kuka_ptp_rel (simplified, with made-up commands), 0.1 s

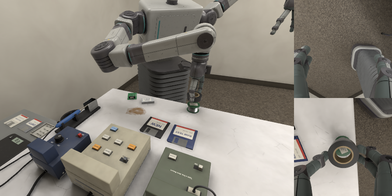R joints 86 34 -66 96 -106 103 105, 570 -104 817, 0 0 -100, -64 76 0, 54, tips 0 -36 145, 12 35 147, -12 34 146. L joints 19 126 1 102 -54 85 -80, 496 426 1024, 0 0 -100, 0 -100 0, 126, tips 0 75 145, 12 -74 147, -12 -74 147. Torso joints 127. Camera 1025 -464 1138, -82 26 -51, 33 94 -4

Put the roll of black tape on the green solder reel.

R: PTP_REL {A1 -0.36, A2 -0.14, A3 -0.28, A4 -0.31, A5 -0.40, A6 -0.51, A7 -0.17}
R: GRIP(39.2)
